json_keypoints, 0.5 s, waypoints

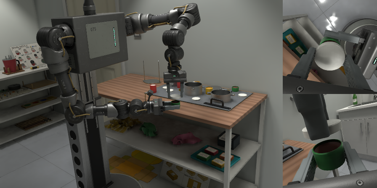R 476 136 931, 80 60 0, 60 -80 0, 47. L 471 132 987, 0 0 -100, -79 -61 0, 53. Base. Camera 1183 -969 1438, -61 72 -32, 77 63 -7
{"right": {"points": [380.3, 64.1, 930.9, 455.9, 163.1, 931.5, 496.1, 109.9, 931.4]}, "left": {"points": [471.1, 132.7, 1106.5, 442.0, 110.4, 986.6, 499.7, 154.4, 986.4]}, "base": [0.0, 0.0, 0.000]}

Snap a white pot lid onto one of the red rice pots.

{"right": {"points": [380.3, 63.4, 931.3, 457.9, 159.6, 931.7, 493.5, 112.9, 931.2]}, "left": {"points": [469.2, 131.8, 1114.5, 445.1, 112.5, 994.6, 493.5, 149.8, 994.5]}}
